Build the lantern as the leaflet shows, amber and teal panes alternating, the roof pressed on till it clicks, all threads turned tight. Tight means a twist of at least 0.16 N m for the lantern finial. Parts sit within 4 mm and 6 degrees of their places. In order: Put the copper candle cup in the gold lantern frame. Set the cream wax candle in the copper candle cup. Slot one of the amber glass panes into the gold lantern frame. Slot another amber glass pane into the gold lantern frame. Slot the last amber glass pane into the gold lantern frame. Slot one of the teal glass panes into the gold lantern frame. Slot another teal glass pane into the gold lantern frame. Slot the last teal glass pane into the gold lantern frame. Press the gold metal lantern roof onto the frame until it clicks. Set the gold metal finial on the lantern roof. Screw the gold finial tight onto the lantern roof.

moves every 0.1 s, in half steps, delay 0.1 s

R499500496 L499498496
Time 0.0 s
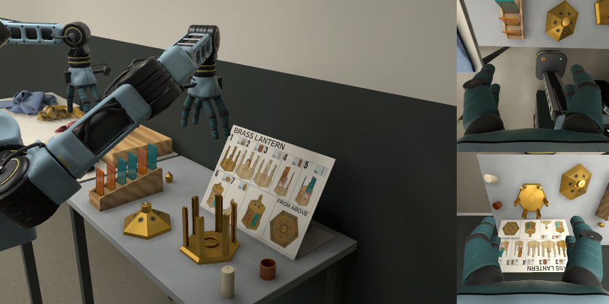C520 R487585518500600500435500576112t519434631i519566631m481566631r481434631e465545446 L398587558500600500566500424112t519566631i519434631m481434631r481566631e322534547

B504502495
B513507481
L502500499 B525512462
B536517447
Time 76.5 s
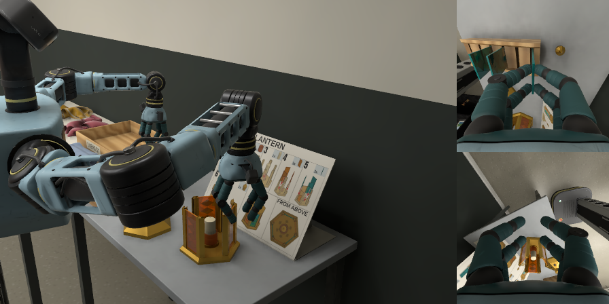C520 R508609448500600500403500475022t518481631i519520631m481519631r481481631e473563381 L435630619492599493576511564000t518508630i519493631m481493631r481507631e367575598

L521420480m500518490r500482490
L539428453
L558436423502500499500
L575450393503500497500e555470494
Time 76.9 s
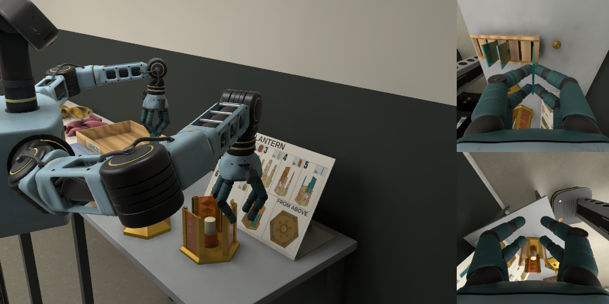C520 R508609448500600500403500475022t518481631i519520631m481519631r481481631e473563381 L439619616492599493576510564000t518508630i519494630m481493631r481507631e370573598

L586462375e566468490
L589472365503500497500e578470486
L592476362503500497500e588472480
L591478360502500495500e593472474
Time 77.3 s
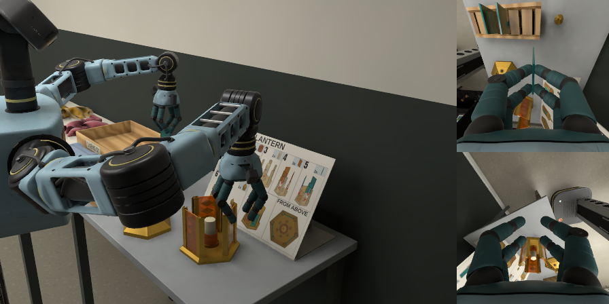C520 R508609448500600500403500475022t518481631i519520631m481519631r481481631e473563381 L452612599493600495576508564000t518508630i519494630m481493631r481507631e379568597

L591480360e598472466
L591482360501500496500e601472456
L593482360501500496500
L593480360502500495500
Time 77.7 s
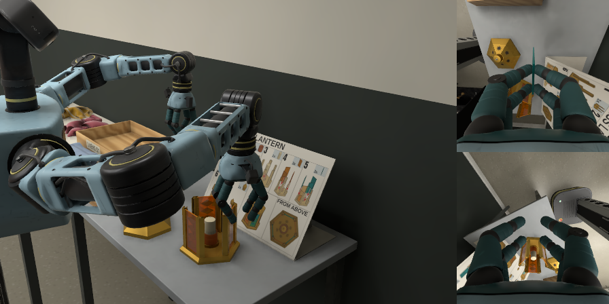C520 R508609448500600500403500475022t518481631i519520631m481519631r481481631e473563381 L467609578495600497576506564000t518508630i519494630m481493631r481507631e394563592

L593480360502500493500
L593482360
L592482362502500493500
L589488365
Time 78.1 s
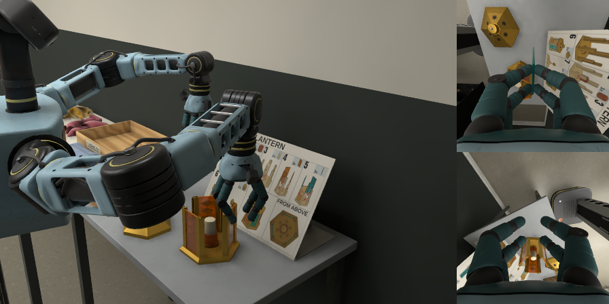C520 R508609448500600500403500475022t518481631i519520631m481519631r481481631e473563381 L482606556497600498576503564000t518508630i519494630m481493631r481507631e412560581

L583494374502500495500
L572504390502500495500
L558514412
L539522442
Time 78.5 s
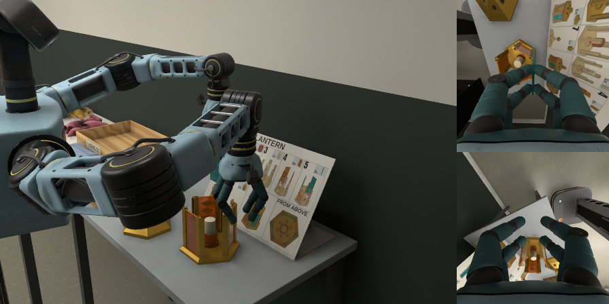C520 R509609448500600500403500475022t518481631i519520631m481519631r481481631e473563381 L498605534498600500576501564000t518508630i519494630m481493631r481507631e429559561

L520524467
L508520487
L501514497
L498510501
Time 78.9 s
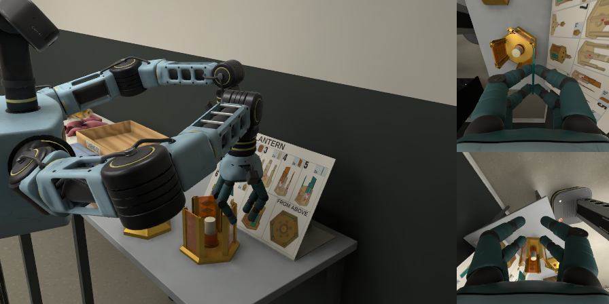C520 R509609448500600500403500475022t518481631i519520631m481519631r481481631e473563381 L502608528499600500576500564000t518508630i519494630m481493631r481507631e431561557

L498506501499500498500
hold
hold
hold
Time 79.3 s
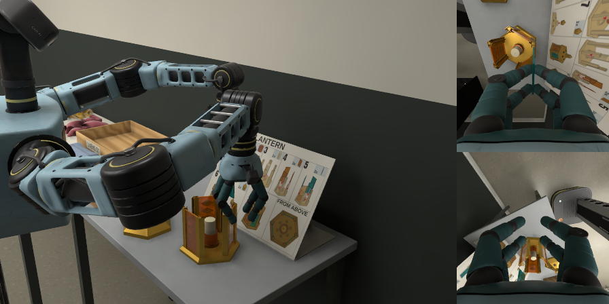C520 R509609448500600500403500475022t518481631i519520631m481519631r481481631e473563380 L502610528500600500576500564000t518508630i519494630m481493631r481507631e431561557

hold
hold
L494498502
L492498503
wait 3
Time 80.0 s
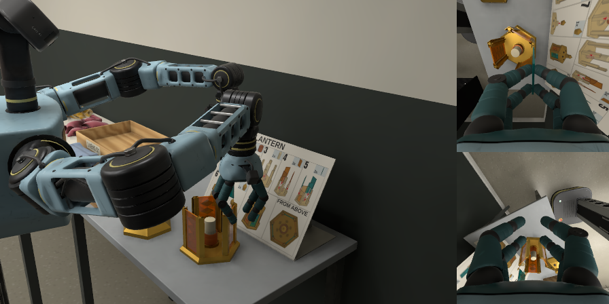C520 R509609448500600500403500475022t518481631i519520631m481519631r481481631e473563381 L502610528500600500576500564000t518508630i519494630m481493631r481507631e431561558

hold
L497504503498498501500
L497508503
L497512503498496501500
L497514503
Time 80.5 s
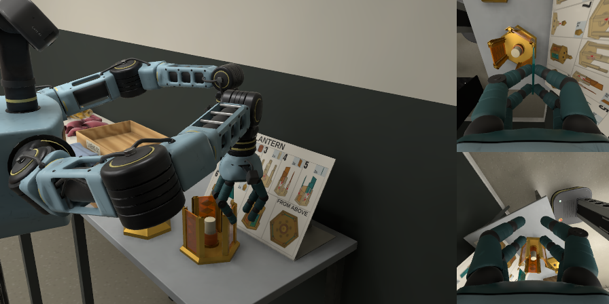C520 R509609448500600500403500475022t518481631i519520631m481519631r481481631e473563381 L502611528500600499576501565000t518508630i519494630m481493631r481507631e431562558

L496516501
L496516501500500500500
L496514501
L496512501
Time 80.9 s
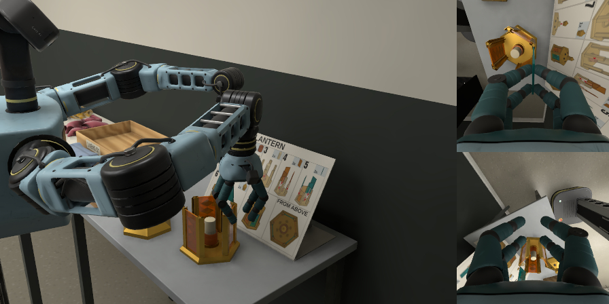C520 R509609448500600500403500475022t518481631i519520631m481519631r481481631e473563381 L502613528500600499575501566000t518508630i519494630m481493631r481507631e431563559

hold
hold
hold
hold
L496510501
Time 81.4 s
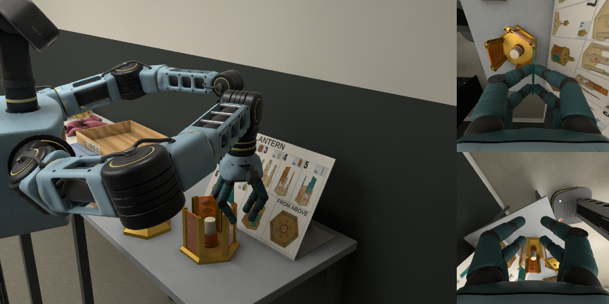C520 R509609448500600500403500475022t518481631i519520631m481519631r481481631e473563381 L502615528500600499575501566000t518508630i519494630m481493631r481507630e431564559

L496522501
L496544501
L496562501
L496580501
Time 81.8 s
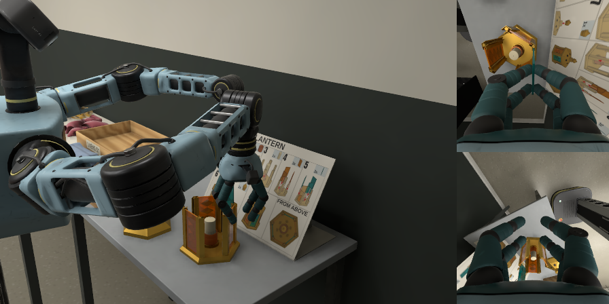C520 R509609448500600500403500475022t518481631i519520631m481519631r481481631e473563381 L502619528500600499575501566000t518508630i519494630m481493631r481507630e431565560

L496592501
L496594501
L496588501
L496572501
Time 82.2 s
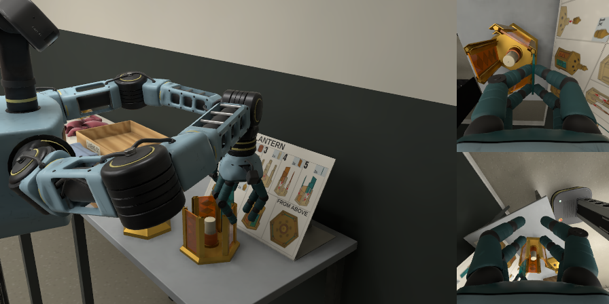C520 R509609448500600500403500475022t518481631i519520631m481519631r481481631e473563381 L502633528499600499575501566000t518508630i519494630m481493631r481507630e432571560

L494556502
L496536501
L494524502
L496512501
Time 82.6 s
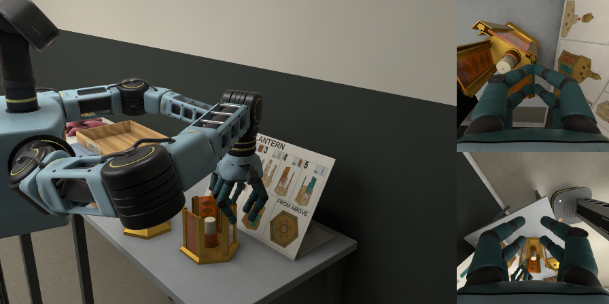C520 R508609448500600500403500475022t518481631i519520631m481519631r481481631e473563381 L502642528499600499575501566000t518508630i519494630m481493631r481507630e433576561

hold
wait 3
Lt500495498i500509496m500510496r500491496
L496500501500502500500t500499500i500499500m500499500r500500501
Lt500502500i500498500m500498500r500502500
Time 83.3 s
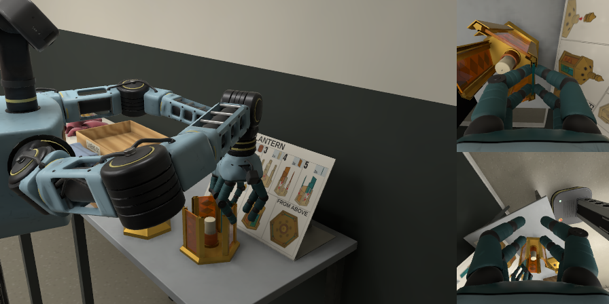C520 R508609448500600500403500475022t518481631i519520631m481519631r481481631e473563381 L502643528500600499575501566000t518508630i519493631m481493631r481508631e433577561

Lt500504500i500496500m500496500r500504500
L496488501500500500500t500505499i500496499m500496499r500504499
L496474501t500503500i500497500
L495458504i500496500m500496500r500503500
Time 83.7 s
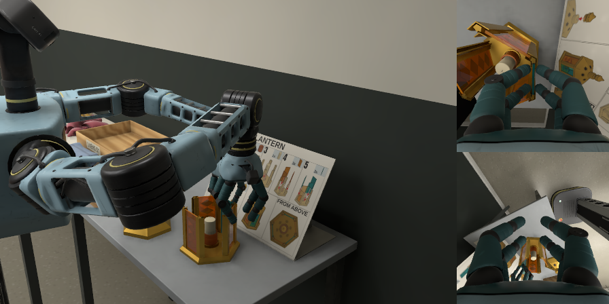C520 R509609448500600500403500475022t518481631i519520631m481519631r481481631e473563381 L502643528499600499576501565008t518513630i519489630m481489631r481512631e433576561

L491450510t500501501
L471452527t500501501r500502501e481466530
L449458548498500501500e463468557
L421468576497500503500t500501500r500501500
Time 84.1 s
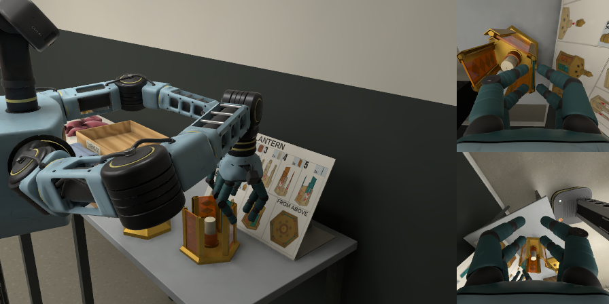C520 R509609448500600500403500475022t518481631i519520631m481519631r481481631e473563381 L499635531500600499576501565013t518514631i519486631m481486631r481514631e430571565

L398476597
L385484612498500505500
L376490617498500505500
L374494618498500505500
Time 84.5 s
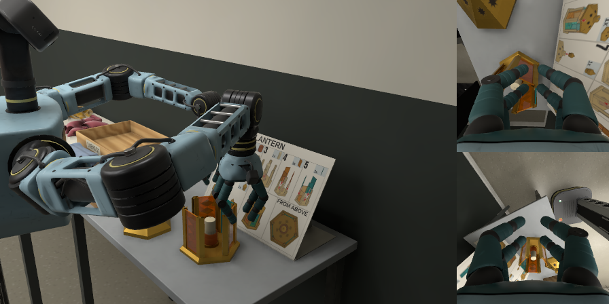C520 R508609448500600500403500475022t518481631i519520631m481519631r481481631e473563381 L485632545499600498576502565013t518515631i519486631m481485631r481515631e419569578

L372494619496500506500
L373496621
L373496621498502507500e362508554
L371496621498502507500
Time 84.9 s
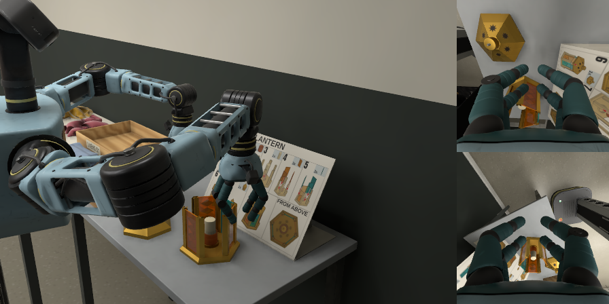C520 R508609448500600500403500475022t518481631i519520631m481519631r481481631e473563380 L463631566498600496576504565013t518515631i519486631m481485631r481515631e392570594

L372496619
L372496619498500507500
L374496618498500507500
L375496616498500507500
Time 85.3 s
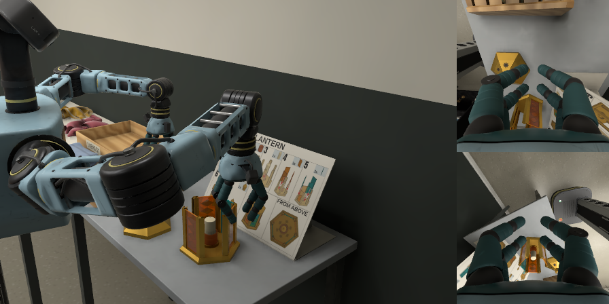C520 R508609448500600500403500475022t518481631i519520631m481519631r481481631e473563381 L445630582496600495576507565013t518515631i519486631m481485631r481515631e374572598

L382496611
L396496596498500505500
L413498579
L436498558499500504500
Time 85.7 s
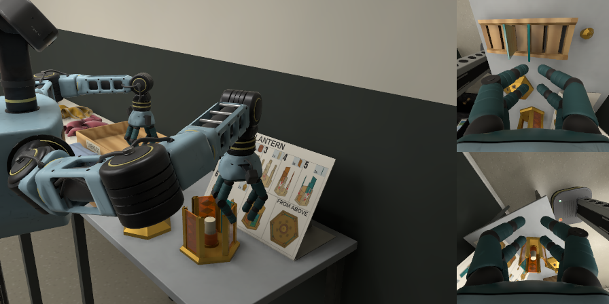C520 R508609448500600500403500475022t518481631i519520631m481519631r481481631e473563381 L427630599494600493576509564013t518515631i519486631m481485631r481515631e356578596

L457500540
L474502522
L488504508
L494504502
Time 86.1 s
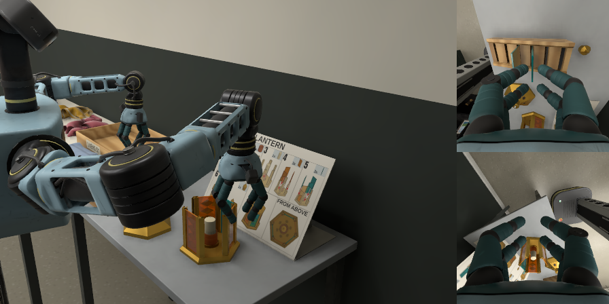C520 R508609448500600500403500475022t518481631i519520631m481519631r481481631e473563381 L420630606493599493576510564013t518515631i519486631m481485631r481515631e349580595

L497504499
hold
hold
hold
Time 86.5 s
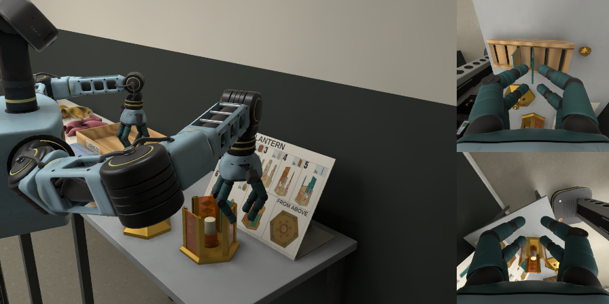C520 R508609448500600500403500475022t518481631i519520631m481519631r481481631e473563381 L420631606492599493576511564013t518515631i519486631m481485631r481515631e349580595

hold
hold
hold
L501498496
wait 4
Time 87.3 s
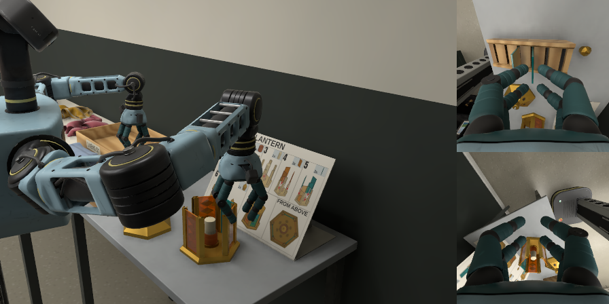C520 R508609448500600500403500475022t518481631i519520631m481519631r481481631e473563381 L420630605492599493576511564013t518515631i519486631m481485631r481515631e349580595

L497508499
L497516497
L495530498
L494536496
L494536496500502500500
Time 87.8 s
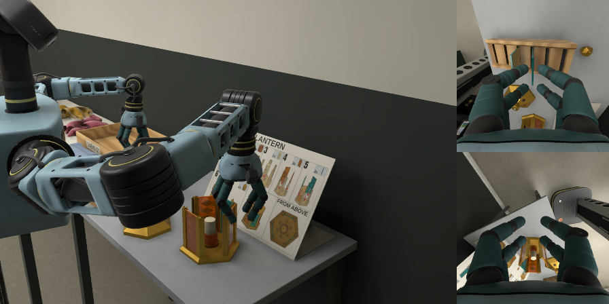C520 R508609448500600500403500475022t518481631i519520631m481519631r481481631e473563381 L420633605492599493576511564013t518515631i519486631m481485631r481515631e349580595

L494530496
hold
hold
hold
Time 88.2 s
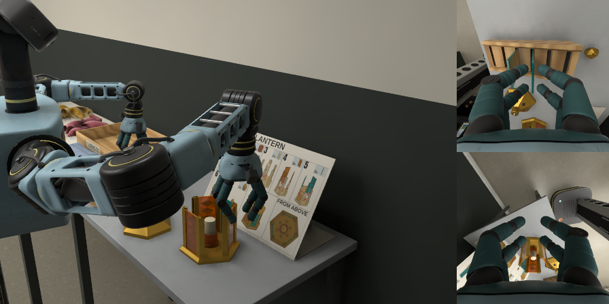C520 R508609448500600500403500475022t518481631i519520631m481519631r481481631e473563381 L419638605492599493576511564013t518515631i519486631m481485631r481515631e348581594

hold
Lt500496500i500504500m500504500r500496500
hold
Lt500496500m500504500r500496500
Lt500496500i500504500m500504500r500495500
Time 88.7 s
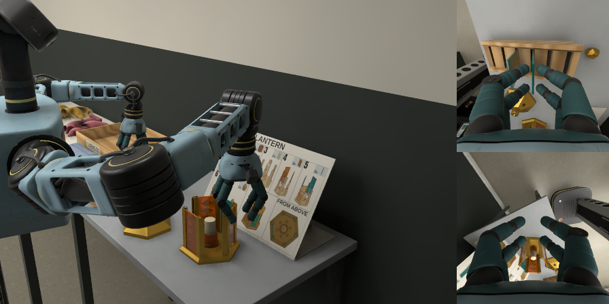C520 R508609448500600500403500475022t518481631i519520631m481519631r481481631e473563381 L419638605492599493576511564008t518512631i519488631m481488631r481512631e348581594

Lt500496500i500504500m500504500
L499498498t500496500i500504500m500504500r500495500
L500488500t500499500i500499500m500500501r500499500
L500474500t500496498i500507497m500507497r500493497
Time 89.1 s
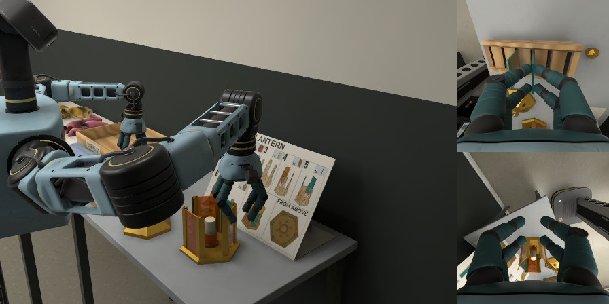C520 R508609448500600500403500475022t518481631i519520631m481519631r481481631e473563381 L419638605492599493576511564001t518508631i519491631m481491631r481509631e348581594

L503452501t500491496i500515493m500515493r500486493
L504432501t500489494i500520490m500519489r500481490
L511416496i500518490m500518490r500482490
L518412485i500517491
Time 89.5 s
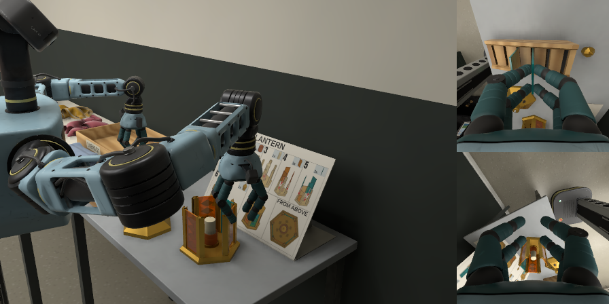C520 R508609448500600500403500475022t518481631i519520631m481519631r481481631e473563381 L420632605492599493576511564000t518507630i519493630m481493631r481507631e349580595

L534416458502510499500m500517491
L552424429502524499500e555466511
L568440398501540497500e568458512
L580456377503548497500
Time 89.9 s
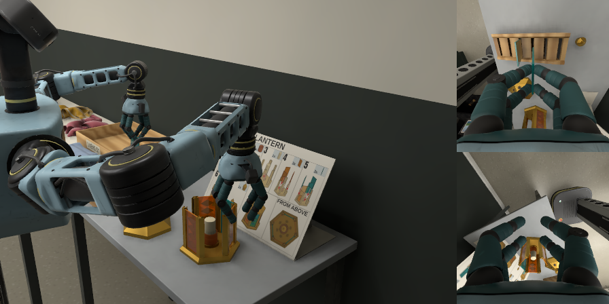C520 R508609448500600500403500475022t518481631i519520631m481519631r481481631e473563381 L425619601492600494579510560000t518507630i519493630m481493630r481507631e354577596

L584472365502552495500
L586482358502552495500
L585488356500552494500
L585490356498552494500e621458483
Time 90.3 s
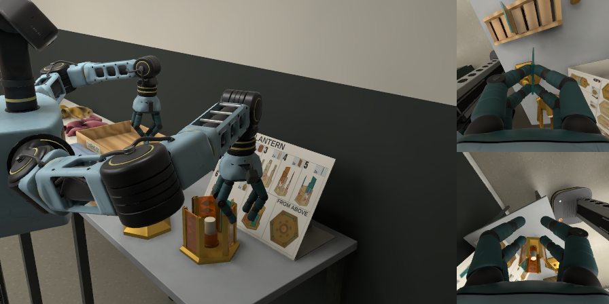C520 R508609448500600500403500475022t518481631i519520631m481519631r481481631e473563381 L438613581493600498592507537000t518507630i519493630m481493630r481507631e368570598

L587490355498552494500e625456471
L588488357498552494500e630458459
L587488355497550492500e630466448
L586490358497550492500e627472439
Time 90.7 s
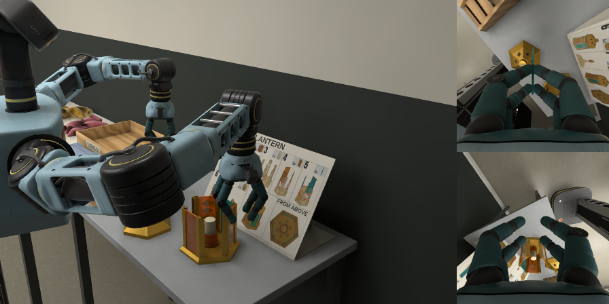C520 R508609448500600500403500475022t518481631i519520631m481519631r481481631e473563381 L453612559495600501599505510000t518507630i519493630m481493630r481507631e388563594

L583490361497548492500e620478431
L577490369497546492500e610484426
L566492386496540495500e593490427
L556494406496534495500
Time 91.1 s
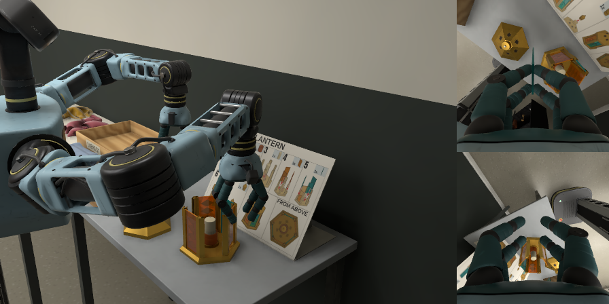C520 R509609448500600500403500475022t518481631i519520631m481519631r481481631e473563381 L468610535498600501598503480000t518507630i519493630m481493630r481507631e411558581

L540496433496524495500
L527498455498516494500
L513500476499510496500
L505504490
